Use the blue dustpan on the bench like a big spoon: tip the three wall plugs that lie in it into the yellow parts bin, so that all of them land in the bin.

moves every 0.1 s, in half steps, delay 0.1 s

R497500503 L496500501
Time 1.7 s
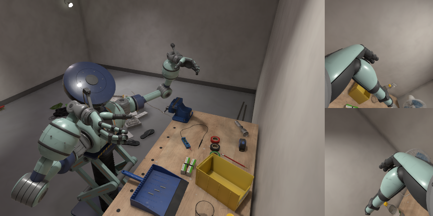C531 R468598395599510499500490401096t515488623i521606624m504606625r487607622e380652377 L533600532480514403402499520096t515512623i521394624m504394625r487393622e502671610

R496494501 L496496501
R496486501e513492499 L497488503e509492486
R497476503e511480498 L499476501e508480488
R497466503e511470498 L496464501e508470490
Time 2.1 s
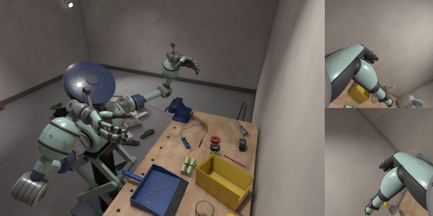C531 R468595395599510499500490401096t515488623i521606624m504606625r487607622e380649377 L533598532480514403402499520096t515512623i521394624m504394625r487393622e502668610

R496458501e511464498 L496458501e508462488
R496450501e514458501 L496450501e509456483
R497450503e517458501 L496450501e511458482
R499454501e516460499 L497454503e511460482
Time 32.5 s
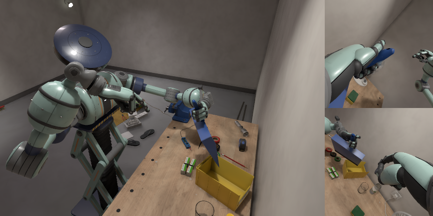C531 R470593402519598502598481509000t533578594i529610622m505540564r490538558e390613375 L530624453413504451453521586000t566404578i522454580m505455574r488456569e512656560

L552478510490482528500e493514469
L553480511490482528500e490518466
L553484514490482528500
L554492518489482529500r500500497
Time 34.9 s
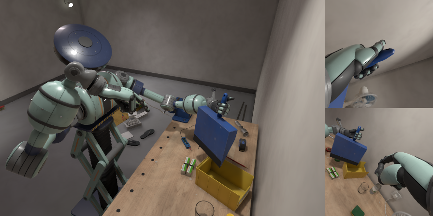C531 R470593402519598502598481509000t533578594i529610622m505540564r490538558e390613375 L561617460441454433424502565000t566404579i522454579m505455574r488456568e507668558

hold
hold
hold
hold
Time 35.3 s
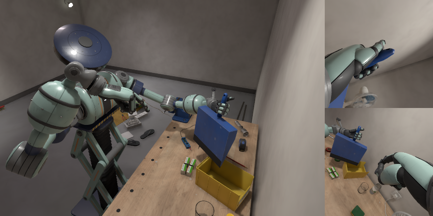C531 R470593402519598502598481509000t533578594i529610622m505540564r490538558e390613375 L561617460441454433424502565000t566404579i522454579m505455574r488456568e507668558

hold
hold
hold
hold
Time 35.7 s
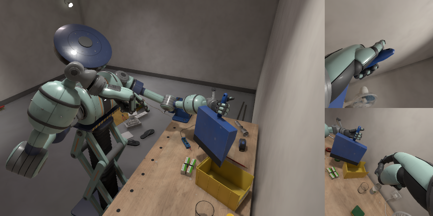C531 R470593402519598502598481509000t533578594i529610622m505540564r490538558e390613375 L561617460441454433424502565000t566404579i522454579m505455574r488456568e507668558

hold
hold
hold
hold
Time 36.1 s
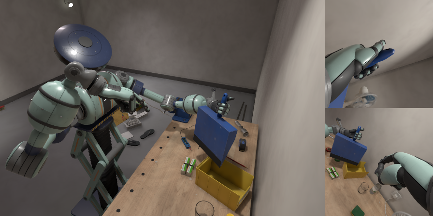C531 R470593402519598502598481509000t533578594i529610622m505540564r490538558e390613375 L561617460441454433424502565000t566404579i522454579m505455574r488456568e507668558

hold
hold
hold
hold
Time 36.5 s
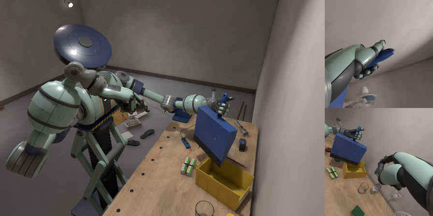C531 R470593402519598502598481509000t533578594i529610622m505540564r490538558e390613375 L561617460441454433424502565000t566404579i522454579m505455574r488456568e507668558

hold
hold
hold
hold
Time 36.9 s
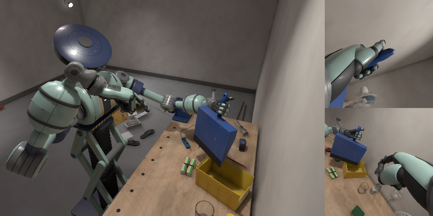C531 R470593402519598502598481509000t533578594i529610622m505540564r490538558e390613375 L561617460441454433424502565000t566404579i522454579m505455574r488456568e507668558

hold
hold
hold
hold
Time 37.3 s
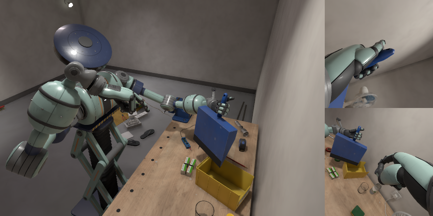C531 R470593402519598502598481509000t533578594i529610622m505540564r490538558e390613375 L561617460441454433424502565000t566404579i522454579m505455574r488456568e507668558

hold
hold
hold
hold
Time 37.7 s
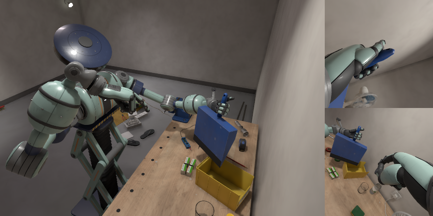C531 R470593402519598502598481509000t533578594i529610622m505540564r490538558e390613375 L561617460441454433424502565000t566404579i522454579m505455574r488456568e507668558

hold
L482494498502504496500
L466494493503506489500
L450494486505510482500
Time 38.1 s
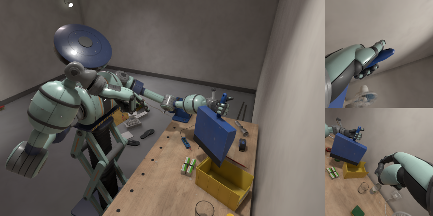C531 R470593402519598502598481509000t533578594i529610622m505540564r490538558e390613375 L558617459438457434426505567000t566404579i522454579m505455574r488456568e507667558

L437496481508514476500
L428496477510518472500
L422496476510518469500
L419500479509518468500
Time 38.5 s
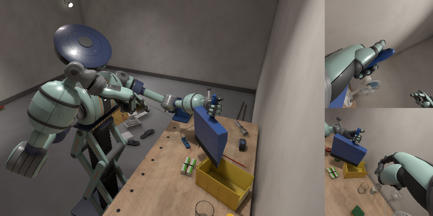C531 R470593402519598502598481509000t533578594i529610622m505540564r490538558e390613375 L542618454423475441437514576000t566404579i522454579m505455574r488456568e508666556

L416506482507518466500
L414514483507518466500e504484478
L413520484507516466500e504488480
L411526489504516466500e499496482
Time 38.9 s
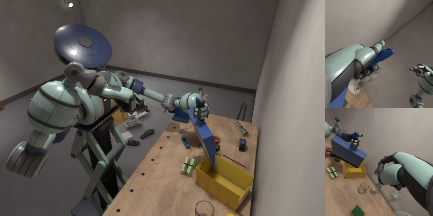C531 R470593402519598502598481509000t533578594i529610622m505540564r490538558e390613375 L524622450413498451452523584000t566404579i522454579m505455574r488456568e509664556

L410532490503518465500
L411534491502516466500
L410542493502516466500
L411546494502516466500
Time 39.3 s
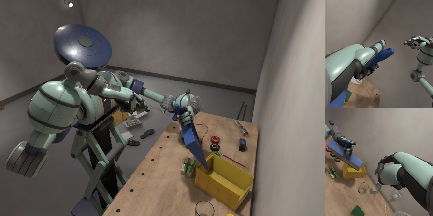C531 R470593402519598502598481509000t533578594i529610622m505540564r490538558e390613375 L504632448410521462470532590000t566404579i522454579m505455574r488456568e507667555

L412548496500516465500
L414552497499516463500e495506483
L417558497497516464500e494508484
L419560498496516466500e492512483
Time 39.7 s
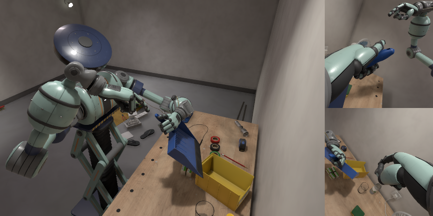C531 R470593402519598502598481509000t533578594i529610622m505540564r490538558e390613375 L486645448414544473490538592000t566404579i522454579m505455574r488456568e506670555

L421562496496518466500
L421566496495518464500
L425568495493516466500
L430576494493516466500
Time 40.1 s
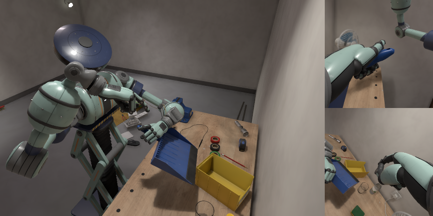C531 R470593402519598502598481509000t533578594i529610622m505540564r490538558e390614375 L470661447424563481512542590000t566404579i522454579m505455574r488457568e503674552

L435580494492516467500
L445586493492514470500
L456592494491512473500e479524489
L466596496493510477500e479526495
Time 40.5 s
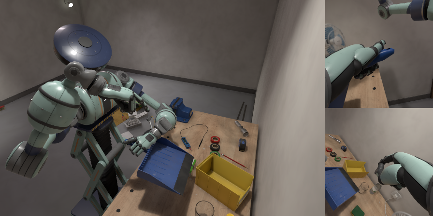C531 R470593402519598502598481509000t533578594i529610622m505540564r490538558e390613375 L458681445437576484531543585000t566404579i522454579m505455574r488457568e499680550

L475600499494508478500
L479602500494506481500
L483598499494506484500
L486596499496504487500
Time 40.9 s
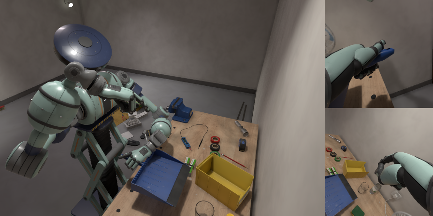C531 R470593402519598502598481509000t533578594i529610622m505540564r490538558e390613375 L454705444446583484541542581000t566404579i522454579m505455574r488457568e492688551

L490588498498502491500
L493576501
L497562503
L500542503
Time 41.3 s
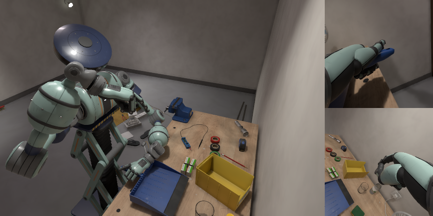C531 R470593402519598502598481509000t533578594i529610622m505540564r490538558e390613375 L453722444448584484543542580000t566404579i522454579m505455574r488457568e486694551

L499526501
L497510503
hold
L499498501
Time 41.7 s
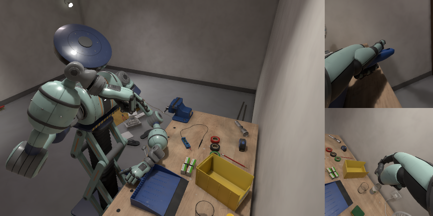C531 R470593402519598502598481509000t533578594i529610622m505540564r490538558e390613375 L454726444448584484543542580000t566404579i522454579m505455574r488457568e484696551

hold
Lt499501501
Li500497505m500497507r500499507
Li501482519m500482527r500484528
Lt500501501i502468524m500466534r499470535
Li502470517m500470525r499472525
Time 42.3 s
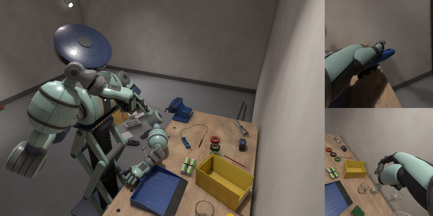C531 R470593402519598502598481509000t533578594i529610622m505540564r490538558e390613375 L454726444448584483543542580000t565405579i523438598m505439600r488444595e485696551

L497500503i501482507
Li500493501m500489503r499490503
hold
L496496501
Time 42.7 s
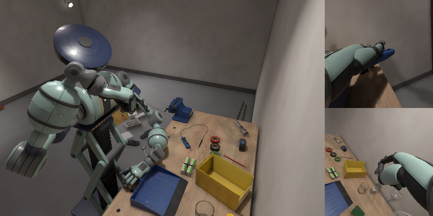C531 R470593402519598502598481509000t533578594i529610622m505540564r490538558e390613375 L454726444449584484543542580000t565405579i523420605m505417611r487423606e485696551

L496480498m500499500e511488485
L496460496e518480484
L499436496e523476484
L506418500e529470484
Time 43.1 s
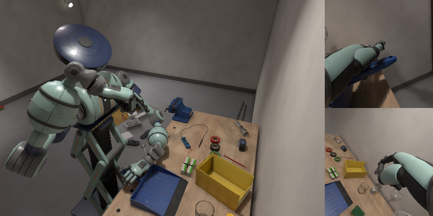C531 R470593402519598502598481509000t533578594i529610622m505540564r490538558e390613375 L453718443449584483543542580000t565405579i523420605m505416611r487422606e488692550

L523410514e534466496
L540412526e536462507
L548420532e535462512
L547428531e531466510
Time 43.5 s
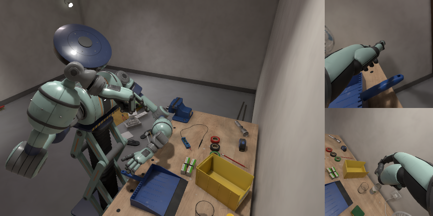C531 R470593402519598502598481509000t533578594i529610622m505540564r490538558e390613375 L462699447449584484543542580000t565405579i523419605m505416611r487422606e496684554

L537446523e521474505
L522466515e513482499
L510482508
L500494503
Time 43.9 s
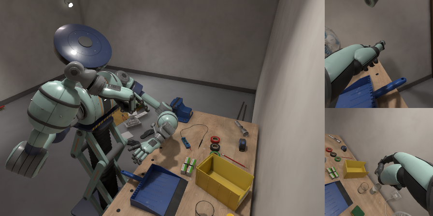C531 R470593402519598502598481509000t533578594i529610622m505540564r490538558e390613375 L468691451449584484543542580000t565405579i523419605m505416611r487422606e500680556

hold
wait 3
L499502501
hold
hold
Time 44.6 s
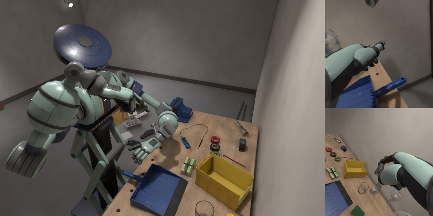C531 R470593402519598502598481509000t533578594i529610622m505540564r490538558e390613375 L468692451449584484543542580000t565405579i523419605m505416611r487422606e499680556

hold
hold
hold
hold
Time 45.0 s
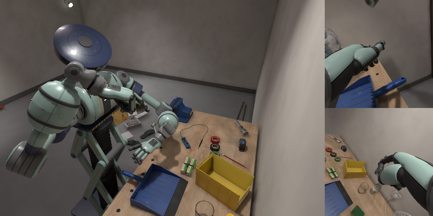C531 R470593402519598502598481509000t533578594i529610622m505540564r490538558e390613375 L468692451449584484543542580000t565405579i523419605m505416611r487422606e499680556

hold
hold
hold
hold
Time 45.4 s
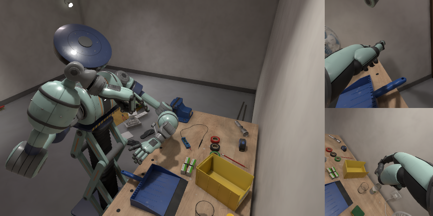C531 R470593402519598502598481509000t533578594i529610622m505540564r490538558e390613375 L468692451449584484543542580000t565405579i523419605m505416611r487422606e499680556

done
